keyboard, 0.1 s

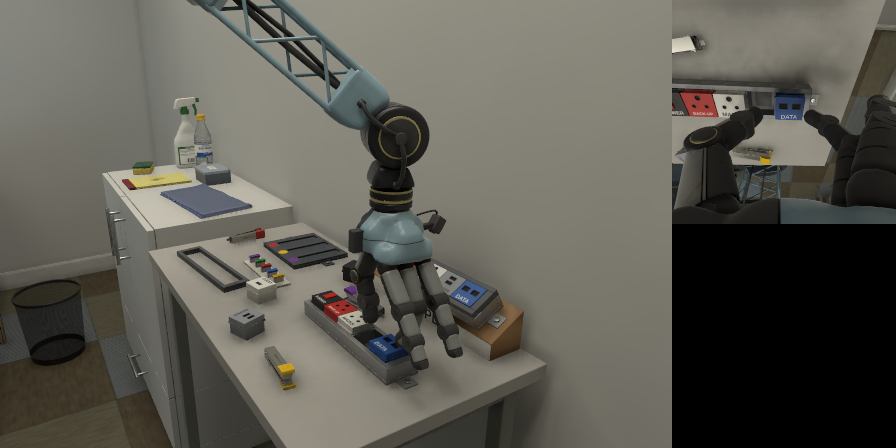R 72 384 695, -1 100 -3, 51 -2 -86, 56, tips 0 -41 176, 30 112 167, 0 38 178, -30 114 166. Camera 459, 0 32 95, 100 1 0

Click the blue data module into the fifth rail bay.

> a3 f1 w5 i1 index 0 2 -2
